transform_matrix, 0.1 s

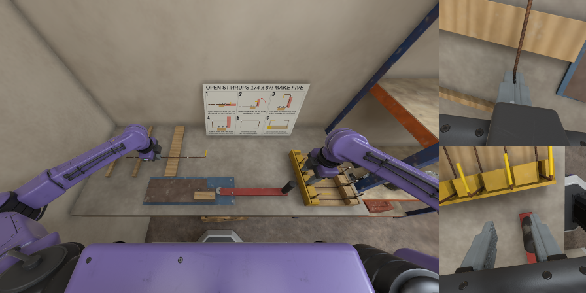R 361 -348 144, 0 -1 -100, -100 1 0, 46. L 490 301 70, 20 0 -98, -98 0 -20, 3. Base. Head 0 55. Camera 122 0 681, 57 0 -82, 0 -100 0
right matrix: -0.009 -1.000 0.005 0.361 -1.000 0.009 -0.006 -0.348 0.006 -0.005 -1.000 0.144; gripper: 0.046
left matrix: 0.002 -0.980 0.197 0.490 -1.000 -0.001 0.005 0.301 -0.004 -0.197 -0.980 0.070; gripper: 0.003
base: 0.000 0.000 0.000
head: -0.001 0.960

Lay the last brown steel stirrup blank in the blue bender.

right matrix: -0.008 -1.000 -0.001 0.340 -1.000 0.008 0.001 -0.304 -0.001 0.001 -1.000 0.123
left matrix: -0.002 -0.986 0.166 0.432 -1.000 0.002 0.000 0.251 0.000 -0.166 -0.986 0.068; gripper: 0.000
head: -0.001 0.958
